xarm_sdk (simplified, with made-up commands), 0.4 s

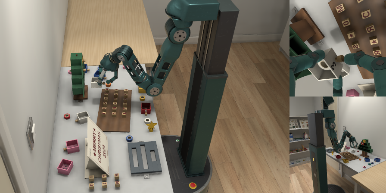R 432 -76 156, 33 -2 -94, -38 91 -16, 45, tips 0 -34 153, 19 11 149, -31 18 153. Base. Camera 509 1327 1228, -16 -75 -64, -98 18 4
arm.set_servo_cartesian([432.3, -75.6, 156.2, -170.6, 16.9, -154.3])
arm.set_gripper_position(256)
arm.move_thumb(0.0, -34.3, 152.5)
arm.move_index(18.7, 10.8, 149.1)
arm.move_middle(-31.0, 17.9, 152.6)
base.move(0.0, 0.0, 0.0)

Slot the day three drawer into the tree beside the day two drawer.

arm.set_servo_cartesian([426.0, -177.6, 184.5, -169.6, 17.5, -156.1])
arm.set_gripper_position(158)
arm.move_thumb(0.0, -22.1, 148.6)
arm.move_index(16.4, 9.6, 148.0)
arm.move_middle(-15.0, 8.9, 147.6)
base.move(0.1, 0.0, 0.0)
